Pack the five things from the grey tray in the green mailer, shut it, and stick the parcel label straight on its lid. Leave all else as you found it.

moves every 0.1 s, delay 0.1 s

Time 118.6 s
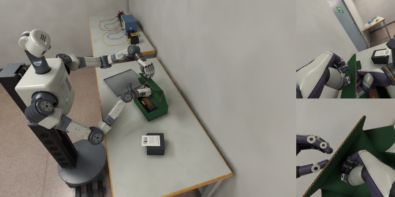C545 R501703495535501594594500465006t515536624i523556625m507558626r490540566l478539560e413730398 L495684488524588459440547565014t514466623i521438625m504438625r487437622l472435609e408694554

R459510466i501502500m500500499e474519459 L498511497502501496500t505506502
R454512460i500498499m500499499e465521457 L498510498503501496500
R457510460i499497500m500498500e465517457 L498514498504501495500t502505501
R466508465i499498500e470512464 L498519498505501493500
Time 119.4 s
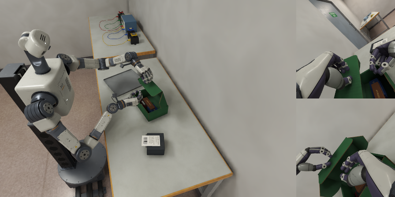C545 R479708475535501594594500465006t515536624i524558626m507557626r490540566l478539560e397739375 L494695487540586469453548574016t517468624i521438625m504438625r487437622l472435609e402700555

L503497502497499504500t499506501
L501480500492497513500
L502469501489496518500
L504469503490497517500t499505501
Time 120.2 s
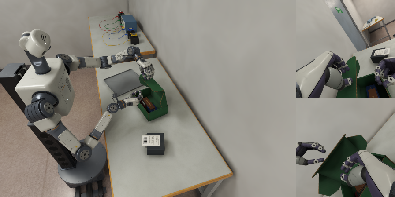C545 R479708475535501594594500465006t515536624i524558626m507557626r490540566l478539560e397739375 L495685488524588459440546566020t515473625i521438625m504438625r487437622l472435609e407695554

L500501500500500500500t500498500
Lt500498500
Lt500498500
L501502500t500498499
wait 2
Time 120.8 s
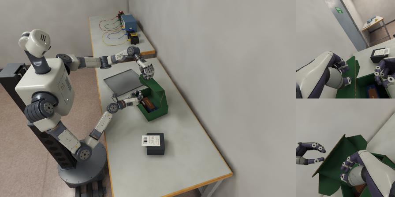C545 R479708475535501594594500465006t515536624i524558626m507557626r490540566l478539560e397739375 L495685488524588459440546566017t515469625i521438625m504438625r487437622l472435609e407695554

hold
R503500495499500500500 L502496501
R508500490497501500500t500494500i500505500m500506500 L504491504
R517501479493504501500t500488500i500512500m500512500 L506483510499500501500t501501500
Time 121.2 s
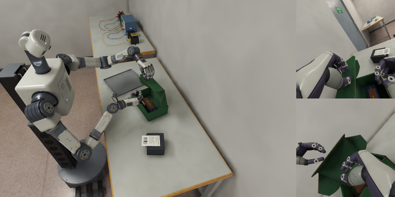C545 R480708474535502594594500465007t515536624i523558626m507557626r490540566l478539560e398739375 L496685488524588459440546566016t515468624i521438625m504438625r487437622l472435609e407695554

R525501471490506502500e520485478 L508478517497499502500t501507500i500494500m500494500r500494500l500494500
R534501463488509503500e524481475 L508477529492498504500t501522500i500482500m500482500r500486500l500483500
R541501459488511504500e525479478 L508482539488497505500t500530500i500471500m500476500r500472500l500474499
R546502459489513506500e524480486 L505496547484496506500t500523500l500482499
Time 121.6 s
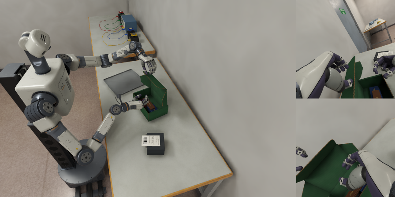C545 R490709463543514589590497457029t515525624i524569626m507569626r490540566l478539560e404734367 L498677495522586454438548562042t516482625i521425626m504425626r487427622l472423610e409691554

R547502463490514507500e525481494 L503511549481495505500t500511500m500487500r500486499l501492498
R545501473491513509500 L500528548479496505500t500503500m500493500l501496499
R541500483492512509500 L498540544477498504500t500502500
R530499493493509508500 L495547536476500504500t500501500l500499500
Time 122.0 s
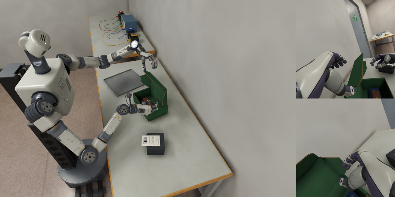C545 R508710450554530578582500443030t515524624i524569626m507569626r490540566l478539560e413727364 L499682512519574435432557545076t515499625i521408625m504408626r487407621l473407608e403696557

R518500499495506505500 L493549527475500503500l500499500
R508500501 L490545516477499502500e480534488
R502500501499502501500 L489538507479497500500t500499500e480532488
L491527502485497500500e483525489
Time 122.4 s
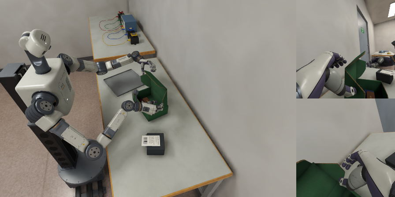C545 R515710449558537573578501437030t515524624i524569626m507569626r490540566l478539560e419723369 L496698521518551416429566525077t515499625i521408625m504408626r487407621l473406608e396709553

L494518500489498500500e489518491
L497508499495499500500i500501500e495509495
hold
L500500499
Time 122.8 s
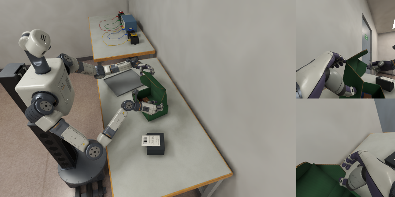C545 R515710449558538572577501437030t515524624i524569626m507569626r490540566l478539560e419723370 L494704521521539410429569514076t515499624i521407625m504408626r487407621l473406608e391716550

Li500502501
hold
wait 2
L499499499i500501500
hold
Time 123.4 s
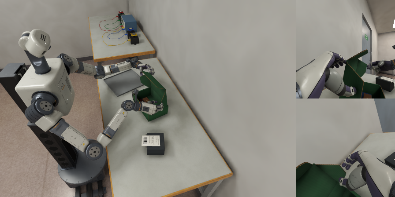C545 R515710449558538572577501437030t515524624i524569626m507569626r490540566l478539560e419723370 L494704521521540411429569514076t515499624i521408626m504408626r487407621l473406608e391717550

L500499499
Li500501499
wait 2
R499499504 L501500497
R497499509 L504499494i501499500
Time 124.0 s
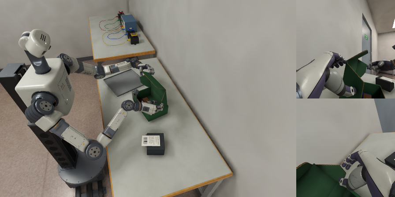C545 R515710449558538572577501437030t515524624i524569626m507569626r490540566l478539560e419723370 L494704521521540411429569514075t515499624i521409625m504408626r487407621l473406608e391717550

R495499515 L507499490
R494499519e503501513 L509500488
R494498521i500499500e504500515 L509501486
R494497521e504500515 L509501487i500500501
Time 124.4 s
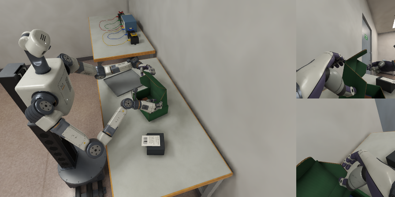C545 R513710453558538572577501437030t515524624i524570626m507569626r490540566l478539560e420724373 L496703518521540411429569514076t515499624i521408625m504408626r487407621l473406608e393716549

R495498518 L508500489t499500500
R495499514 L506499491
R498499508 Lt499499500
L502500497i500501500
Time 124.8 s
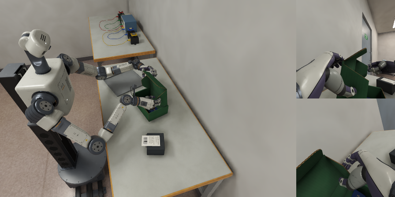C545 R511709460559538572577501437030t515524624i524570626m507569626r490540566l478539560e421724378 L499703514520540411429569514078t516500624i521407626m504408626r487407621l473406608e395717547

R500500501i500499499 Lt499498500
Lt499497500
L500501499500501500500i500501500
hold
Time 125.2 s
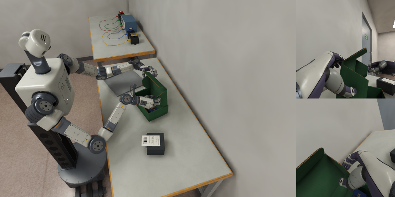C545 R511709461558538572577501437030t515524624i524570625m507569626r490540566l478539560e421724379 L499703513521540411429569514078t515500624i521407626m504408626r487407621l473406608e396717546

Ri500498500
Lt498497500
L498500499501499498500
R499502500500499500500 L496501499502499497500i500502500
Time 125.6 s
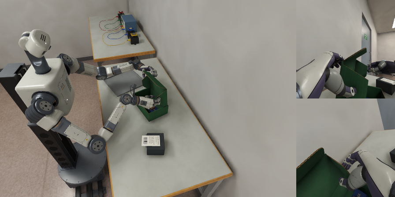C545 R511709461558538572577501437030t515524624i524570625m507569626r490540566l478539560e421724379 L499703513520540410429569515077t515499624i521407625m504408626r487407621l473406608e396716546

R497504499500498500500 L492503497503498494500
R494506498 L488505496504497492500
R492509497500498500500 L485506493505497490500t499498501
R491510496499498499500i501499500 L484507493506498490500
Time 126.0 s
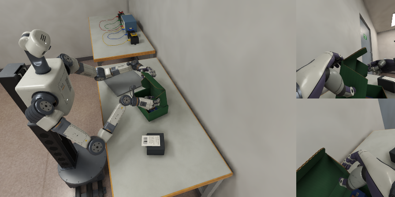C545 R509711460557538573578501438030t515524624i524569625m507569626r490540566l478539560e420725378 L496705512526542413434574516075t514498624i521407625m504408626r487407621l473406608e393719546

R490512495 L485508492506499490500i500503500
R490513494 L486510491507499490500
R490515495500499500500i500499500e490505490 L486511491507499489500t501500500i501504500
R491515495e491504490 L486512491506500490500
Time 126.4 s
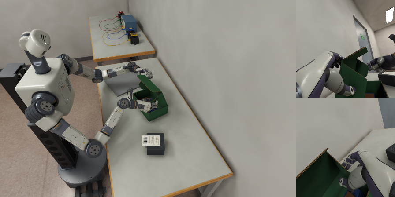C545 R506715459556538574579500439030t515524624i525569625m507569626r490540566l478539560e416727375 L491708509533545417444580521075t514497625i521407625m504408626r487407621l473406608e386724545

R492515496i499499500 L487512492506500490500t501501500i501504501
R493515496 L488512492506500490500
R494515496499499500500 L488512492506499490500t502501500
R494516496 L488513492506499490500
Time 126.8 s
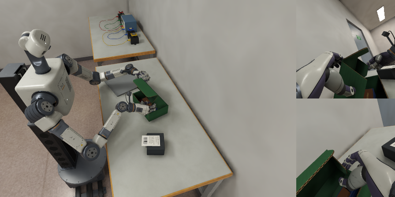C545 R503721457556538574580500440030t515524624i524569625m507569626r490540566l478539560e413729371 L486712507540547421455585528076t514498625i521407625m504408626r487407621l473406608e381728543

R495515497 L490512493506499491500
R496513498 L492511495505500493500t500498500i500503500m500501500r500506500l500505502e491505498
R498508499 L495507497503500496500t500493501i499504501m500502500
L498504498502500498500
